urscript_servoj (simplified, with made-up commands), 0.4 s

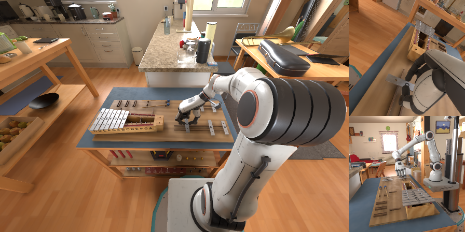R joints 7 9 113 12 89 -134, 462 81 781, -16 2 -99, 5 100 1, 5, tips 24 47 155, 26 84 157, 9 62 91, -14 58 82, -31 59 74. Torso joints 284. Base. Head 0 48. Camera 20 156 1349, 67 0 -74, 0 -100 0
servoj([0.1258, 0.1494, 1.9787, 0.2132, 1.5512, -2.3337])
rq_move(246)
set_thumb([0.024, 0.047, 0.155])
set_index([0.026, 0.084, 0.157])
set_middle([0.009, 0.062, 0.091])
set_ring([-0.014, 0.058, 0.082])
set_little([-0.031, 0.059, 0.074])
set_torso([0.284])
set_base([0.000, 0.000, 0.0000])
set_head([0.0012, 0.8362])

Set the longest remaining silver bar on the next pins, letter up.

servoj([-0.0586, 0.1064, 1.9250, 0.2657, 1.5165, -2.1277])
rq_move(255)
set_thumb([0.025, 0.059, 0.150])
set_index([0.028, 0.073, 0.151])
set_middle([0.009, 0.064, 0.089])
set_ring([-0.014, 0.060, 0.080])
set_little([-0.030, 0.059, 0.073])
set_base([0.000, 0.000, -0.0002])
set_head([0.0030, 0.8371])
